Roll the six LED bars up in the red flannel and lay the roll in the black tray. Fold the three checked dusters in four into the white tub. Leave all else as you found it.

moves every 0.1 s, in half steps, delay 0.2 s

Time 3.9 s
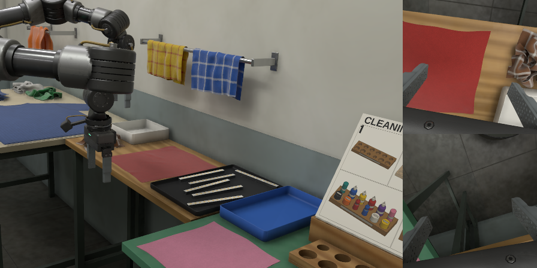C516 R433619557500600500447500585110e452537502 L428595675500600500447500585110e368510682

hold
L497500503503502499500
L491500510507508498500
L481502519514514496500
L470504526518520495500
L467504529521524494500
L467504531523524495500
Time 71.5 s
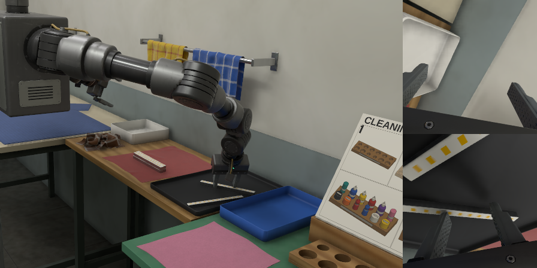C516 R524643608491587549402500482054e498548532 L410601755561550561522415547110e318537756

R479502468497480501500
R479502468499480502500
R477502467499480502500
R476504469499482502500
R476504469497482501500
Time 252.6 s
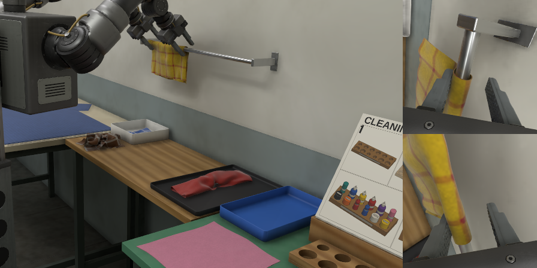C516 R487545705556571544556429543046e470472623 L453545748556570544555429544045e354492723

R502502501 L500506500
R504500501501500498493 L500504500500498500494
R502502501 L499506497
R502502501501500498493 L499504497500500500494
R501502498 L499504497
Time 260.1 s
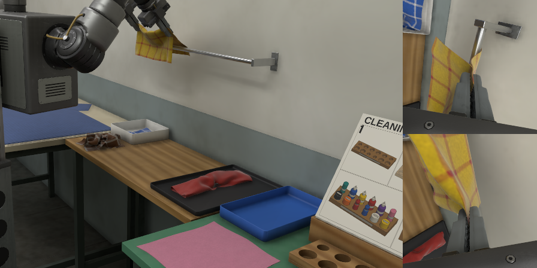C516 R468530690552574541558433546003e459458611 L434530733552575541559434546003e340478720

R446502459493500508500e475480479 L446502459493500508500e464468486
R445504461492500510500 L445504461492500510500e461468483
R450506467492500510500 L450506467492500510500e467472485
R461508477493500508500 L461508477493500508500
R477512488494500506500 L475512488494500506500
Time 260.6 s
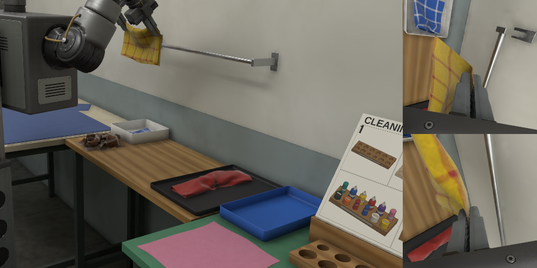C516 R457530682548579538562439549003e454453607 L423530725547580538562439549003e332470716

R488524498 L488524498496500505500
R494538504 L494538504
R498558508 L498558508
R498572508 L498572508
R498588508 L496588507
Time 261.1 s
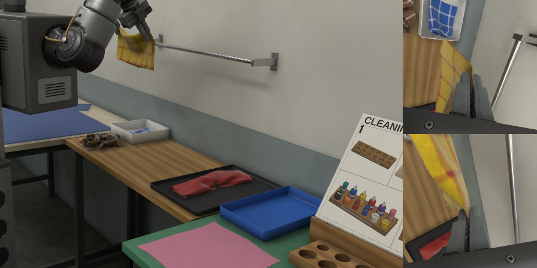C516 R453537681545582536564442551003e454455611 L419537723545582536564443551003e331473718

R497600510e505538569 L496600507e517548533
R497614510e504548579 L497614510e522556535
R497618510e502556585 L499616510e524562535
R498598508 L499598508e522556530
R500568506 L498570506
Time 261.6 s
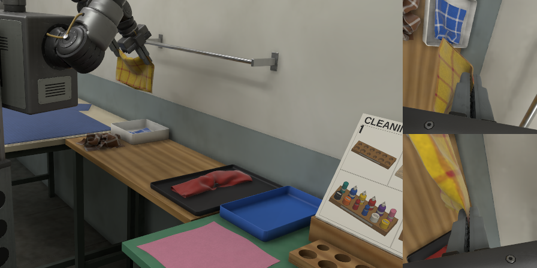C516 R452562683546582536564442551003e455465628 L418562726545582536564443551003e336485727

R499536502 L497536501
hold
L499500497
hold
hold
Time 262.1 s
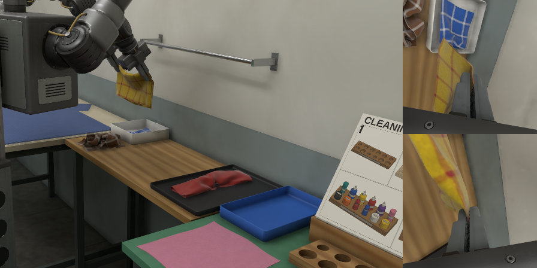C516 R452571684545582536564442551003e455471635 L418571726545582536564443551003e338491729

hold
B500500497
B500500484
B500500466
R503500497 L503500497 B500500449
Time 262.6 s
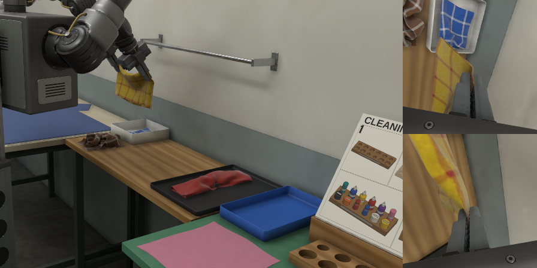C516 R453571682546582535565442550003e456471633 L420571726545582535565443550003e340491730

R506500494 L508500496 B500500438
L506500496 B500500434
B500500437
B500500448
B500500462
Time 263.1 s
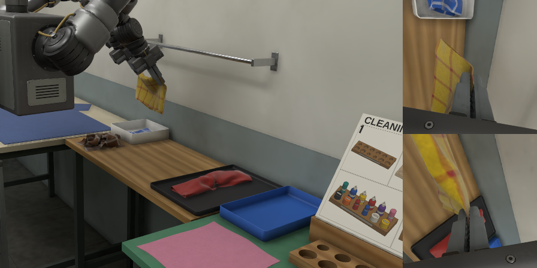C516 R470571656552582524574442534003e461471611 L448571706552582524575443534003e368491729

R497500503 B500500481
L497500503
R496500505 L496500505
hold
hold
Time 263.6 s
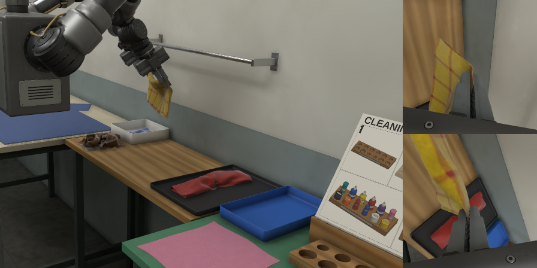C516 R473571651554582521576442530003e462471603 L452571702553582521577443530003e377491728

hold
hold
hold
hold
hold
